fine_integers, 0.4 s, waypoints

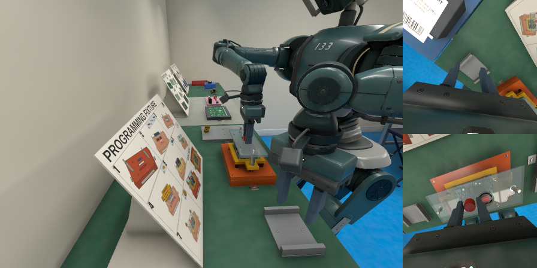R 311 49 120, 1 1 -100, -8 -100 -1, 30. L 314 382 142, 0 0 -100, 51 -86 0, 45. Base. Camera 487 633 400, -3 -91 -41, -100 4 -2
31135,4854,11968,-31333,1264,-88,2972,31423,38166,14248,30288,8292,64,4494,0,0,0

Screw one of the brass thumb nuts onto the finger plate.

31133,4856,13068,-31330,1262,-86,3393,31428,38168,14252,30287,8300,47,4494,0,-2,0
